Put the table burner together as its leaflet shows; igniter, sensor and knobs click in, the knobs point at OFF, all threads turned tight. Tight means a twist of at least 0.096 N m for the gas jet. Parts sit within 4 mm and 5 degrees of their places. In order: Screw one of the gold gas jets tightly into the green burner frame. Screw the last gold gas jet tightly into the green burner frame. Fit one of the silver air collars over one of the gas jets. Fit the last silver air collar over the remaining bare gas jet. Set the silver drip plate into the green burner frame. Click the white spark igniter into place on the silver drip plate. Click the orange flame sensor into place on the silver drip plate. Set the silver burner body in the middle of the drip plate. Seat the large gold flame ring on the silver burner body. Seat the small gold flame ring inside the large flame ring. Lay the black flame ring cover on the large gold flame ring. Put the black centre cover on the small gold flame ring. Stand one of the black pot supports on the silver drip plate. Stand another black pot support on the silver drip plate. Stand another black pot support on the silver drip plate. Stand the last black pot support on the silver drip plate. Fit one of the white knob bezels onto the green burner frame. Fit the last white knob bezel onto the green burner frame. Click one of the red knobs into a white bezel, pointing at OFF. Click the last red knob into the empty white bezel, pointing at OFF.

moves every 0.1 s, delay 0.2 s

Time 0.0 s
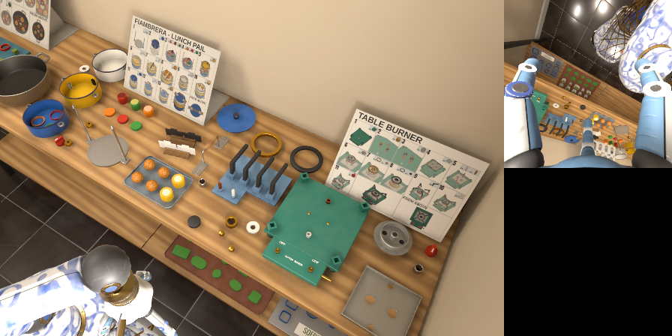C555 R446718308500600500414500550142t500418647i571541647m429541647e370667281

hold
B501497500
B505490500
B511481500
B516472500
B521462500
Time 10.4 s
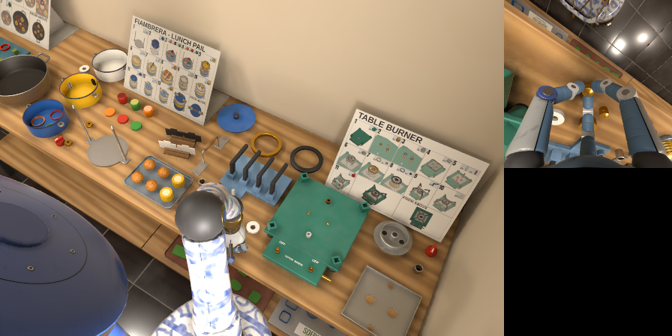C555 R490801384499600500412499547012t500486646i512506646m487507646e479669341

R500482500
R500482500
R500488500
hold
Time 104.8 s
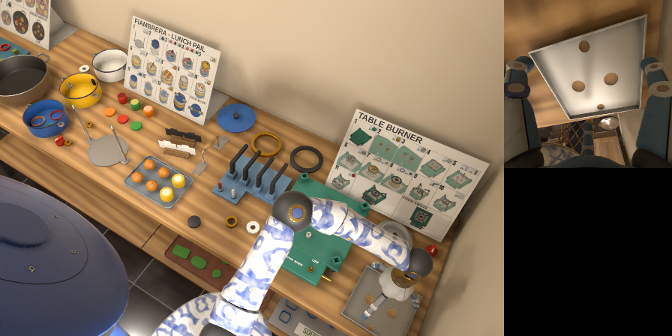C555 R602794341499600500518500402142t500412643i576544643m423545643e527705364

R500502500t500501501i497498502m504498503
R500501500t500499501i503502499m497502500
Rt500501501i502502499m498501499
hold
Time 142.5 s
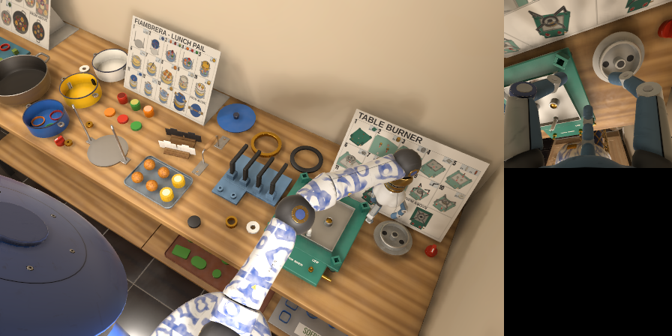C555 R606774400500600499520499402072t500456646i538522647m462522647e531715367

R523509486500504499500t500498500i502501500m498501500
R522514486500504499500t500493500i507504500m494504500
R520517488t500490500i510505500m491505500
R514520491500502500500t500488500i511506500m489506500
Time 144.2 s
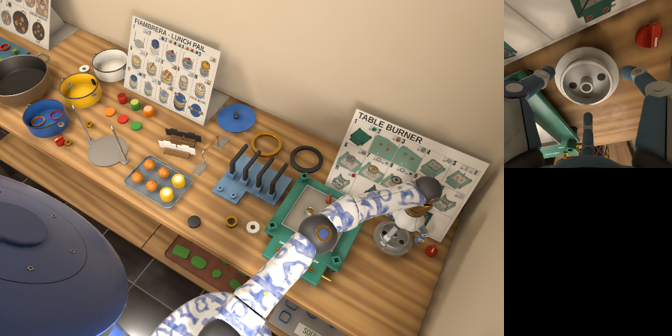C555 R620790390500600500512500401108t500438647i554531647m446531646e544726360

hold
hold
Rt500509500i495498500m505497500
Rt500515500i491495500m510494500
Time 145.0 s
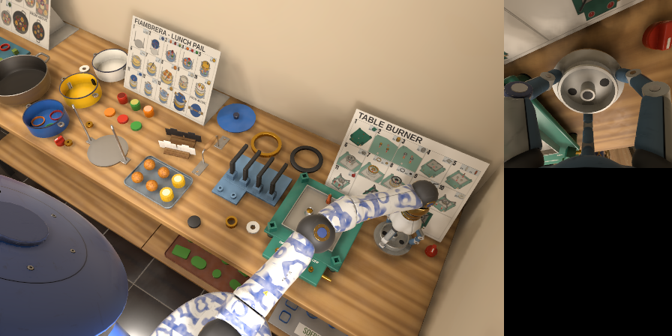C555 R620794390500600500512500401089t500449647i545526647m454527646e543728361

Rt500507499i486492498m516490498
Rt500519498i474485494m528484494
Rt500521497i471484492m531483492
Ri471485492
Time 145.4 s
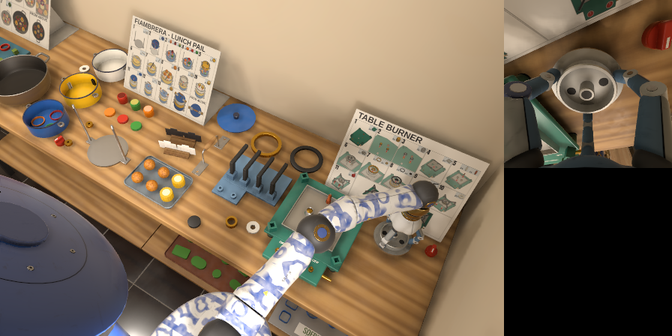C555 R620794389500600500512500401086t500447647i543524647m455525647e543728361

R499496500
R499490500
R500483500
R500479500
R500482499
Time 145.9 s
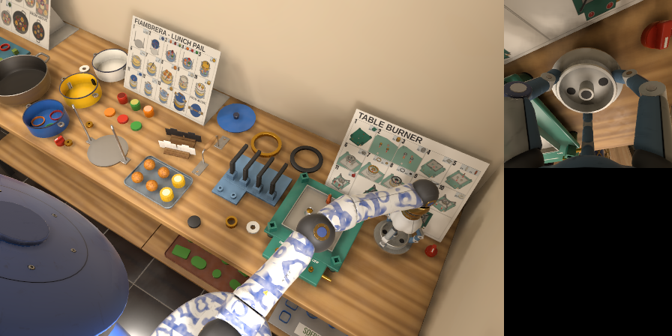C555 R620792390500600500512500401085t500448646i542523647m456525647e543727361

R500489499
hold
hold
R499499500
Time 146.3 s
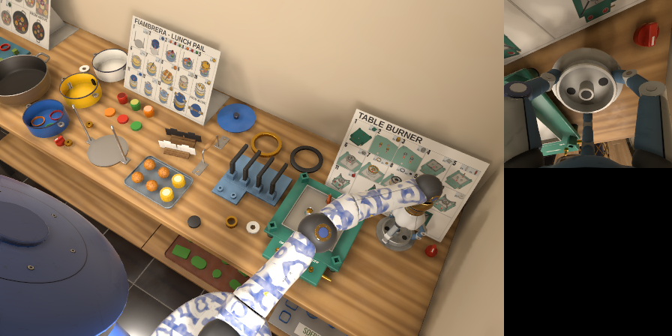C555 R620786390500600500512500401085t500448646i542523647m456525647e543724360

hold
hold
R493488502
R484477504
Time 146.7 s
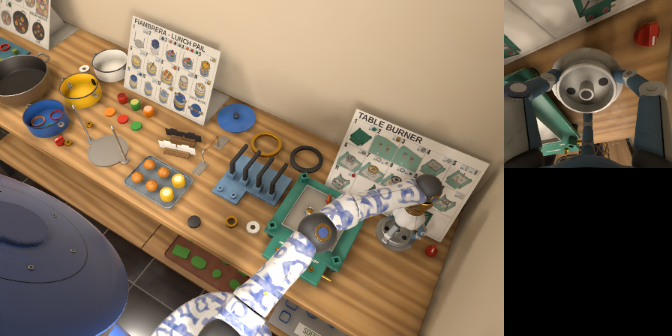C555 R620787390500600500512500401085t500448646i542523647m456525647e543724360

R469472508e467478520
R458473512e455477524
R450476515500499500500
R446479514i471487492
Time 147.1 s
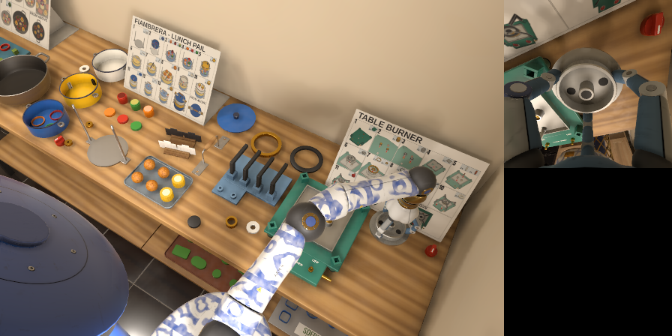C555 R611779392500600501512501401085t500448646i542523647m456525647e536718364

R445483514499499501500
R444486515499499501500e449484511
R444489515
R444493515
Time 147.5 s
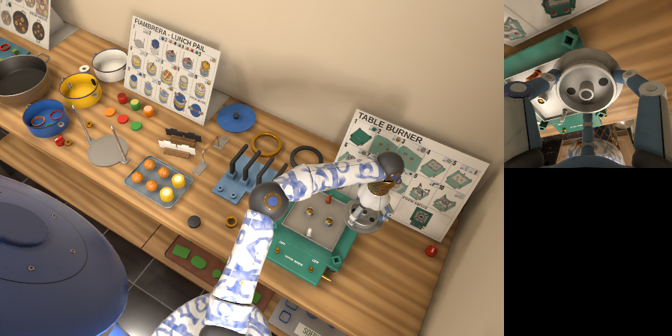C555 R590771399501600501513501401085t500448646i542523647m456525647e513708372

R447500514499499501500
R454507512e461498502
R471514508e475505504
R487517504
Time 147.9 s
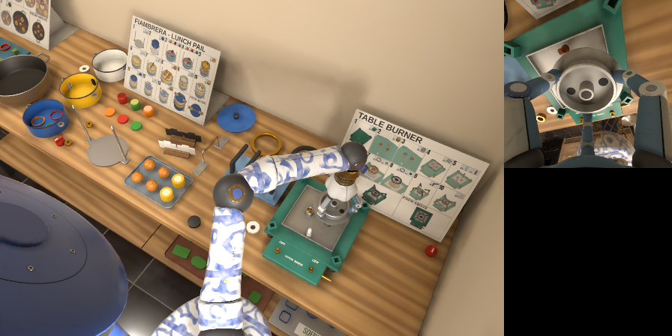C555 R567770405501600501515501401085t500448646i542523647m456525647e493702374

R497513501
R499506500
hold
R500499500
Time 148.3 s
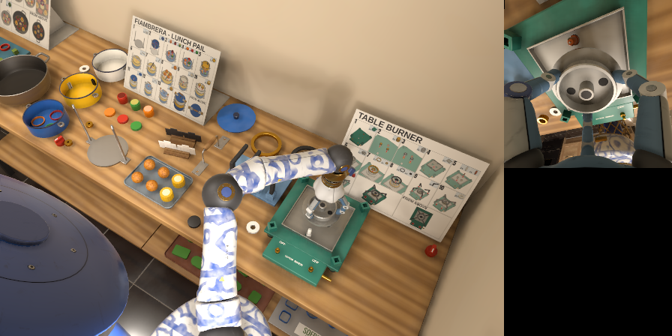C555 R562776407500600500515500401085t500448646i542523647m456525647e486705375

R500499500
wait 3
R499502498501500499500
R499507498501499499500
R499510498
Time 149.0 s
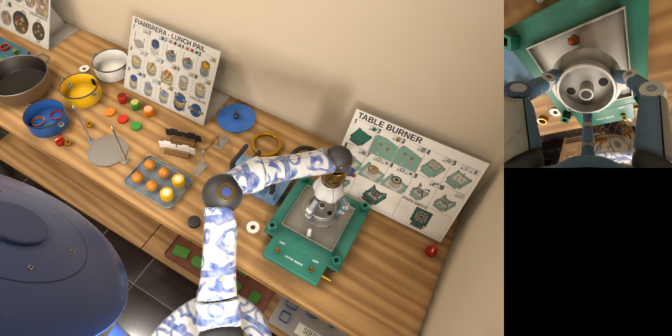C555 R562776407500600500515500401085t500448646i542523647m456525647e486705376

R500511499
R500510500
R500507500
R500503500
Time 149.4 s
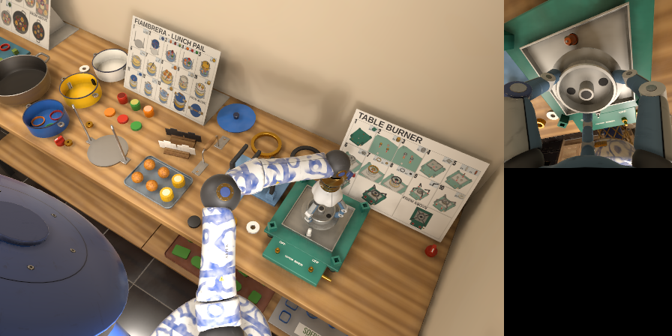C555 R562781406501600501516501401085t500448646i542523647m456525647e485706376

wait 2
R500501500t500510500i485493498m516492498
Rt500499500i500500501m500500501
Ri501500500m499500500
Rt500499500i501501500m499501500
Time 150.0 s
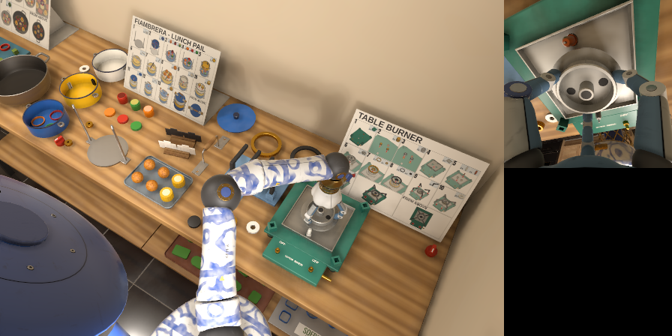C555 R562783406501600501516501401085t500447646i542523646m456525646e485707377

Rt500499500i501501500m499501500
Rt500498500i502501500m498501500
Rt500492500i510506500m493505500
Rt500493500i509506500m494504500
Rt500497500i508506500
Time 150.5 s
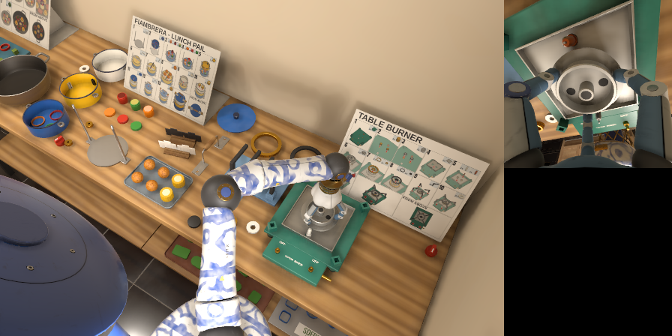C555 R562783406501600501516501401091t500445647i545525647m453526647e485707377

Ri503503499
Ri500501500
hold
Ri499499500
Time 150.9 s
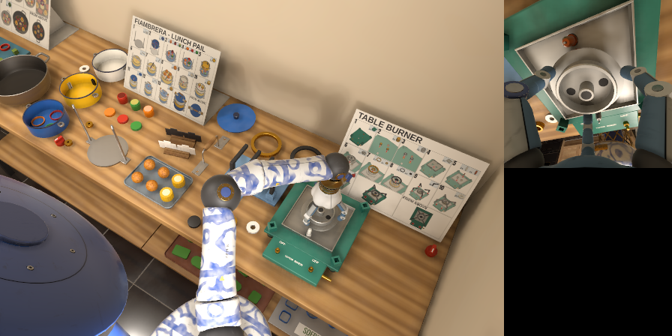C555 R562783406501600501516501401106t500439647i554531647m448530647e485707377

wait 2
R500488499
R500477499
R500472499e499491495
R500475499
R500484500
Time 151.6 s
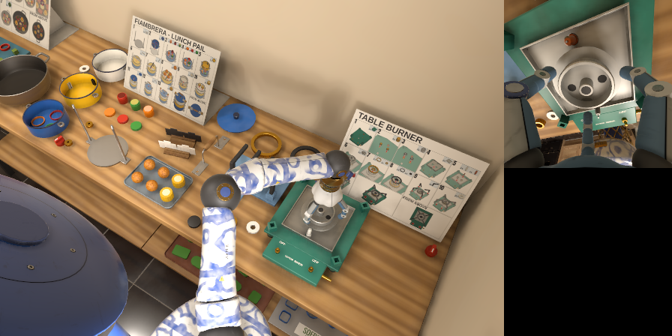C555 R562779406501600501516501401105t500440647i552530647m448530647e485705375

hold
hold
hold
hold
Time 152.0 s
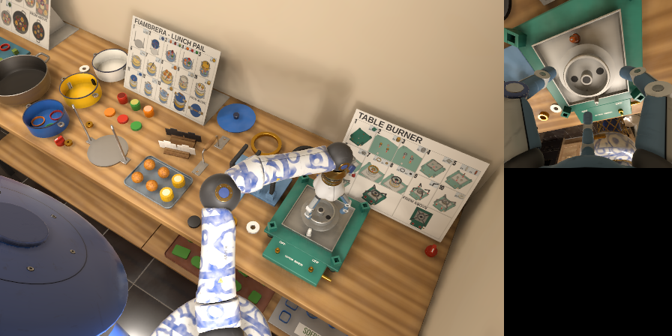C555 R562772406501600501516501401105t500440647i552530647m448530647e485702374

hold
B503507499
B509518498
B515532496
B520543494
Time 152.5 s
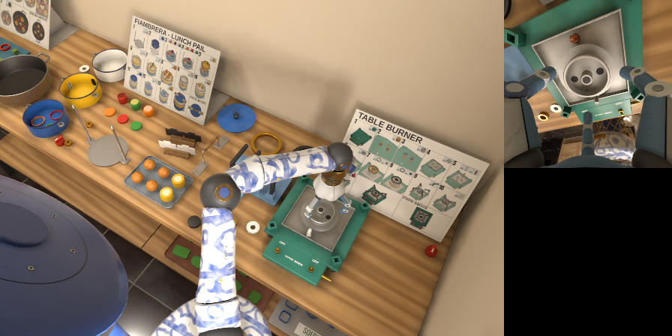C555 R562772406501600501515501401105t500440647i552530647m448530647e484703375

B524550493
B526554493
B527556493
B525553493
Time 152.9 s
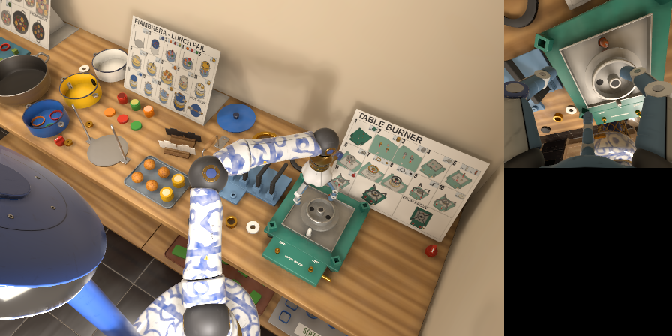C555 R553772420501600501514501401105t500440647i552530647m448530647e476703390

B522546494
B517535495
B511524497
hold
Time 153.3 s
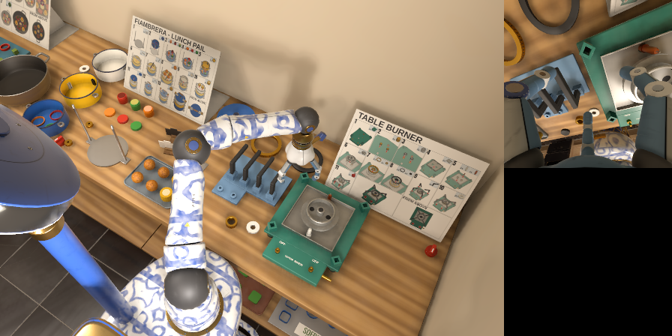C555 R542772439501600501512501401105t500440647i552530647m448530647e464703410

hold
hold
hold
hold
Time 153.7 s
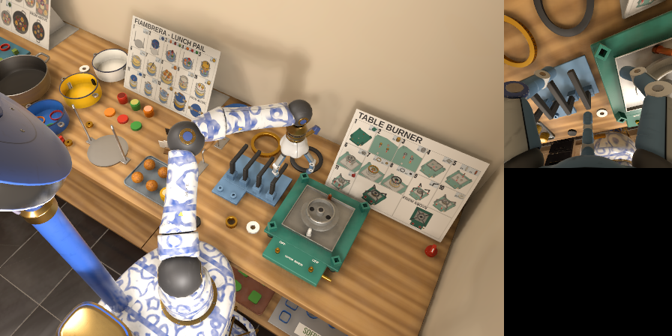C555 R539772444501600501512501401105t500440647i552530647m448530647e461703415

hold
hold
hold
R496492509t500498500i501501500m498501500
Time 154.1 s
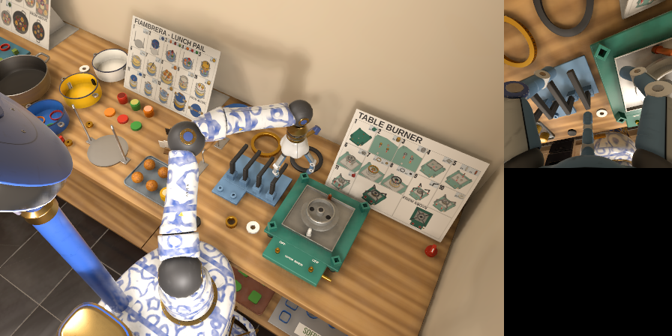C555 R539772444501600501512501401105t500440647i552530647m448530647e461703415

R492485520t500497500i503502500m497502500
R487486532t500495500i505503500m496503500
R484493540t500498500i502501500m498501500
R482499545500501501500t500494500i505503500m495503500
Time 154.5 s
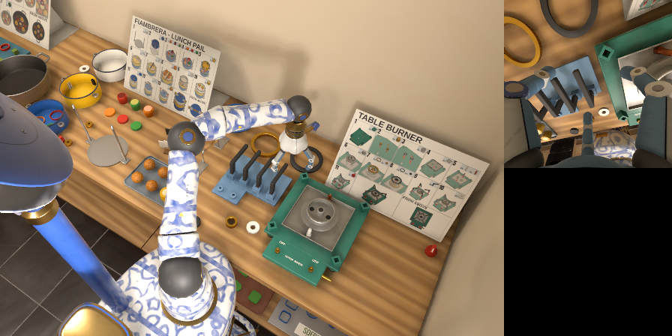C555 R538769448501600501511501401108t500438647i553531647m446531647e461702415

R482503546t500498500i501501500m498501500
R482507546500500500500t500493500i506503500m494504500
R482509546500500500500t500499500i501501500m499501500e516524509
R482513546t500494500i506503500m495503500e523528508
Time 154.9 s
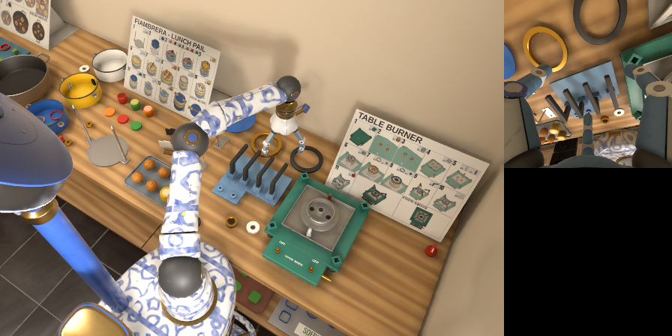C555 R531768465500600500511500401118t500433647i558533647m442533647e464707417

R484518544t500499500i501501500m499501500
R487524534t500493500i506503500m494503500
R490529523t500494500i505503500m494503500
R495537513
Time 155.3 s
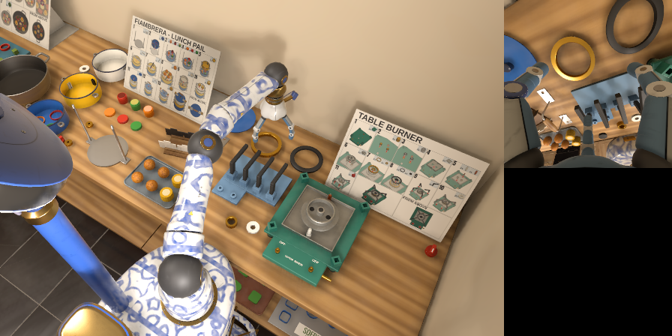C555 R524773484501600499511499401128t500428647i562536647m438536647e474718420

R499542506
R501536503501501500500
R500525501
R500514500
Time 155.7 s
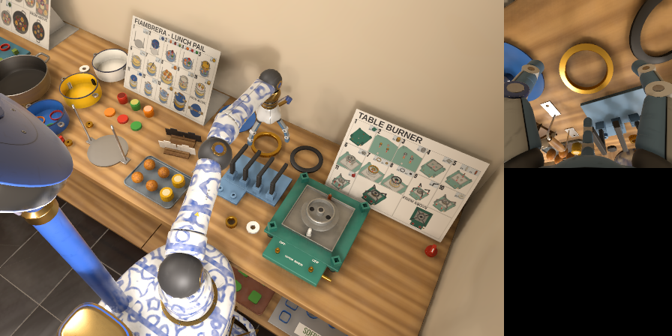C555 R521788491500600500511500401140t500422647i567539647m432539647e477727422

R500507500
R501502501500500500500
hold
R500500500
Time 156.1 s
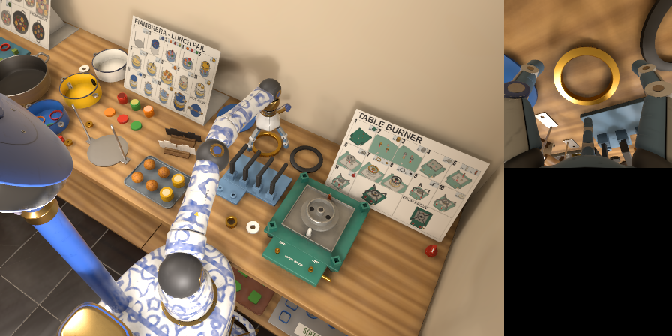C555 R521796491500600500510500401140t500422647i567539647m432539647e476730423

hold
hold
hold
hold
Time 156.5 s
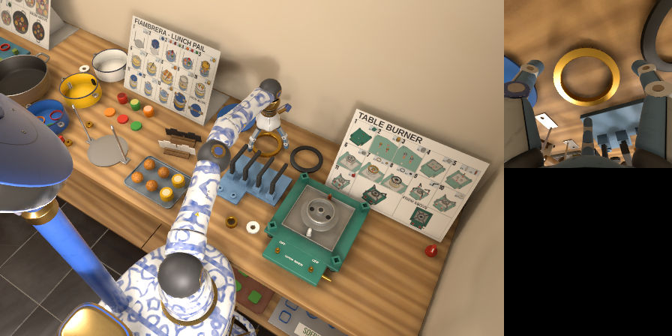C555 R521796491500600500510500401140t500422647i567539647m432539647e476731423

hold
hold
R499500500
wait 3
R501507500
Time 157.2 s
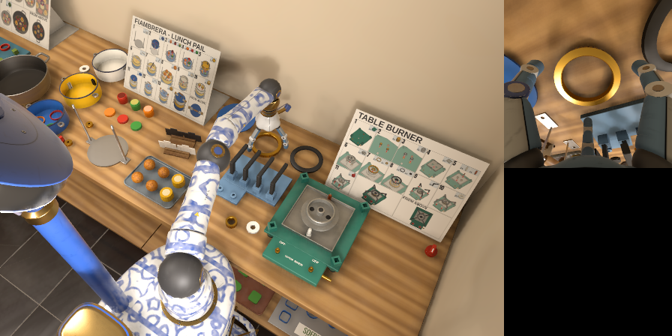C555 R521796491500600500510500401140t500422647i567539647m432539647e476731423

R500513501
R500516501
R500514501
R500509500
